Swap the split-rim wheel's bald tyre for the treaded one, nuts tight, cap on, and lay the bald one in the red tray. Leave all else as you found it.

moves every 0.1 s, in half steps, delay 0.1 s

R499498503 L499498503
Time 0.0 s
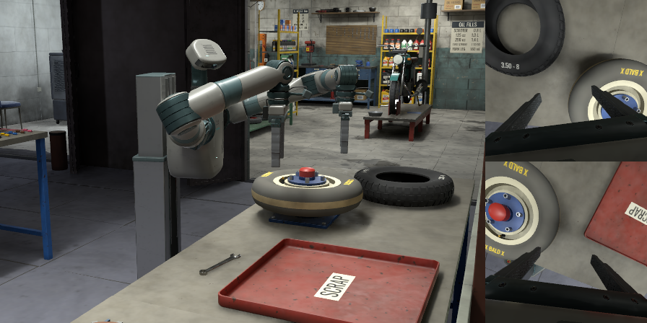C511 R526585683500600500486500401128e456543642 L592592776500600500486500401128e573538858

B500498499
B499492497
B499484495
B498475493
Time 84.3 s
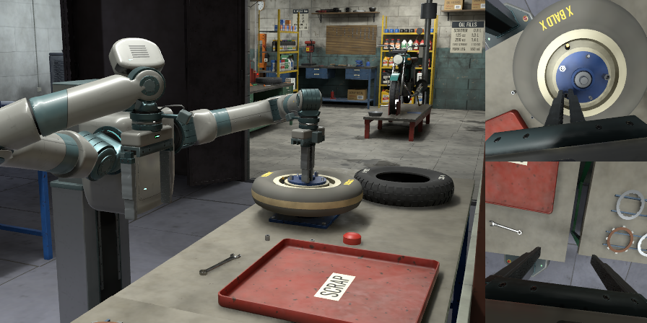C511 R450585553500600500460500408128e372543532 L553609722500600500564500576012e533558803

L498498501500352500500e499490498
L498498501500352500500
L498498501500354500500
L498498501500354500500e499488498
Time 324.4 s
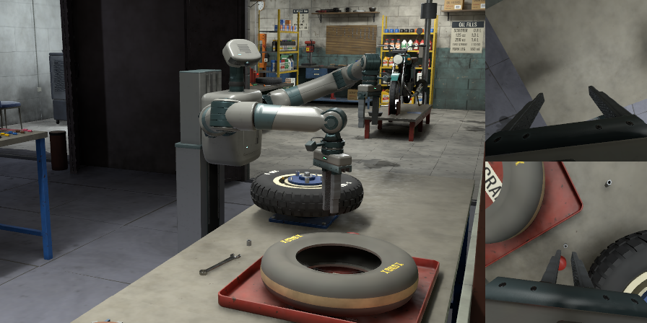C511 R565619667500600501455500589026e486551701 L633584871500600499438499421114e616538952

R499568503499450498500
R497556504500454500500
R499542503500462500500
R499528503500472500500
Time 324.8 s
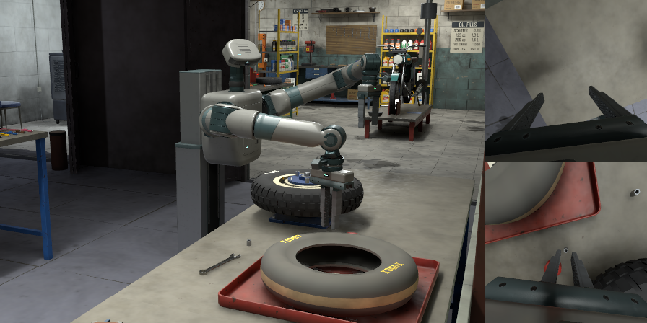C511 R565632666500600500430500572026e486555700 L633584871500600499438499421114e616538952

hold
hold
hold
hold
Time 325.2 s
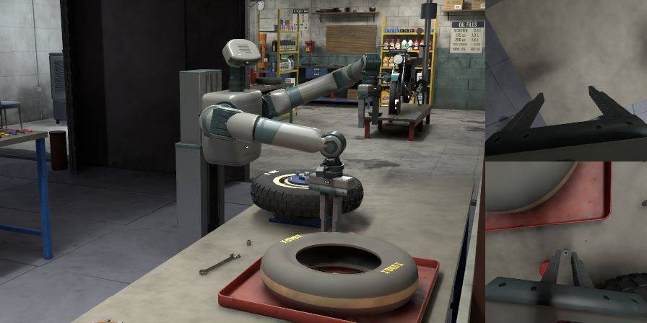C511 R565636667500600500422500563026e487557700 L633584871500600499438499421114e616538952

hold
R498516501
R498532501
R498542501
R499538503
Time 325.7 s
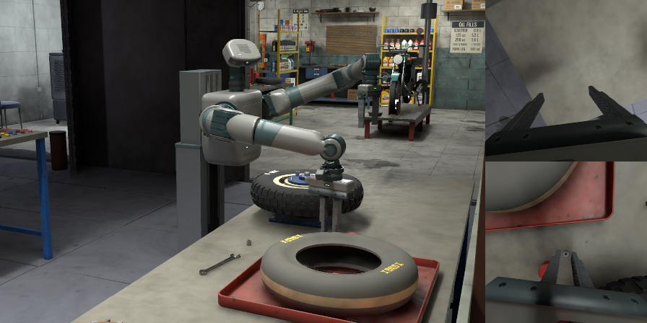C511 R565639666500600500422500563026e487558700 L633584871500600499438499421114e616538952

R499526503
hold
hold
hold
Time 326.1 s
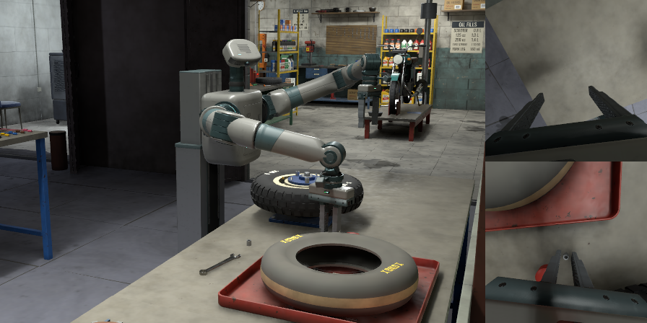C511 R565643666500600500422500563026e487560700 L633584870500600499438499421114e616538952

R499498503500500500474
hold
hold
hold
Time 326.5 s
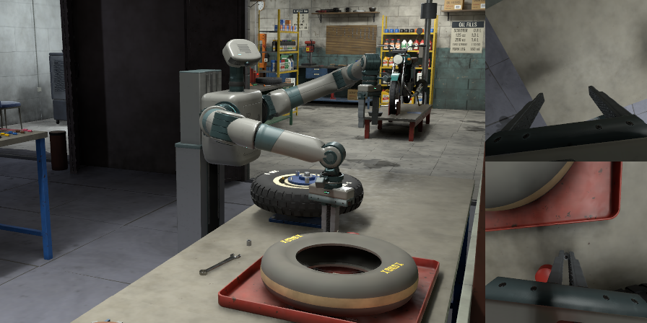C511 R565644667500600500422500563012e487560700 L633584871500600499438499421114e616538952

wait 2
R498478501498492501500
R498454501498482501500
R499422503500470500500
R499398503500460500500
R499380503500454500500
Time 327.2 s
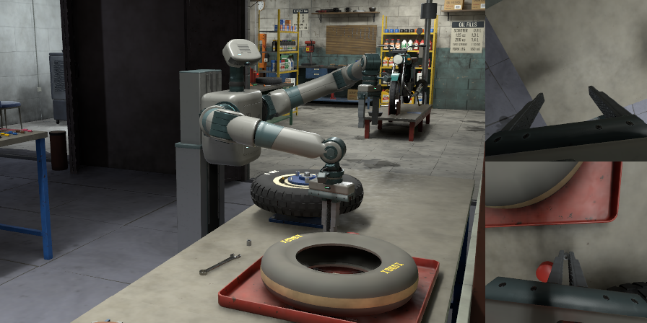C511 R565638666500600500417500556012e487558700 L633584870500600499438499421114e616538952

R500370504500452500500e505450509
R497368513500450500500
R497370526500450500500
R497384551501450502500
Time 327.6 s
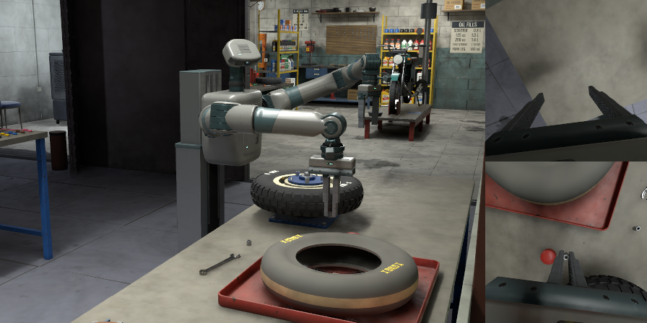C511 R565620667501600500406501534012e486552701 L633584870500600499438499421114e616538952

R496400576499450503500
R497428600499450503500
R496452616500450500500
R495476628502450499500e480488501
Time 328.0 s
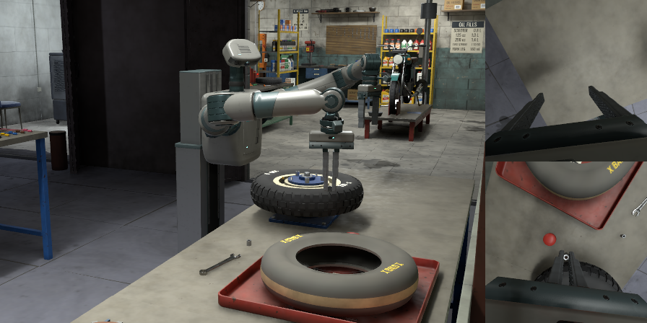C511 R565603676500600499400500507012e483546702 L633584871499600499438499421114e616538952

R495488632502450499500
R495496635503450501500
R496498637503450501500
R496500637503450501500
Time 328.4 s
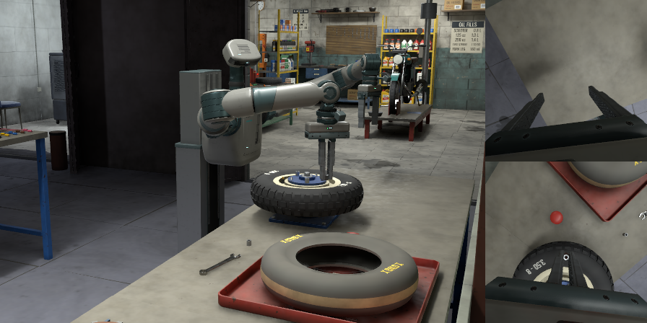C511 R565600694500600499402500483012e480544702 L633584871499600499438499421114e616538952

R496500637501450502500e513486504
R496500637501450502500
R496500637503450501500
R495500635503450501500
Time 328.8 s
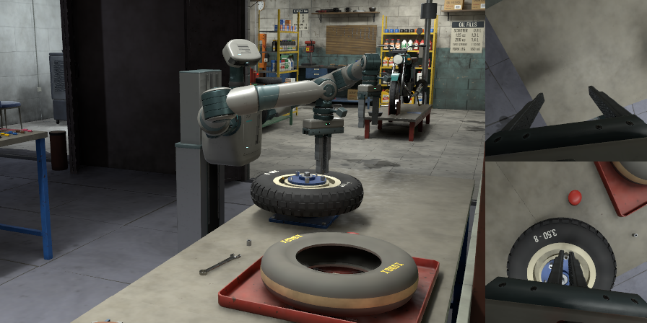C511 R564600717500600499412500453012e481542702 L633584871500600499438499421114e616538952

R495500631503450501500
R494504617502450499500e541484510
R495512597502452499500e536488509
R496524567503458501500
